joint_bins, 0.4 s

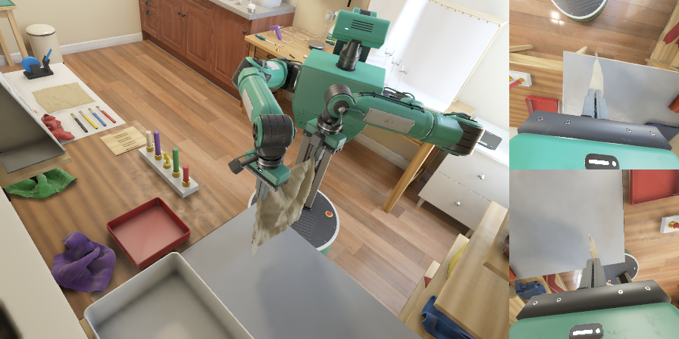R joints 112 4 -108 35 -62 100 -125, 767 -90 1133, -5 2 -100, -42 -91 0, 2. L joints 112 19 -89 92 108 -94 -131, 566 8 1132, 8 -4 -100, 42 91 0, 2. Torso joints 581. Base. Camera 1327 8 1727, -72 -17 -67, -35 93 14

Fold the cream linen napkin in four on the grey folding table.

128 128 128 127 128 129 127 0 132 131 126 134 131 130 131 0 127 128 128 128
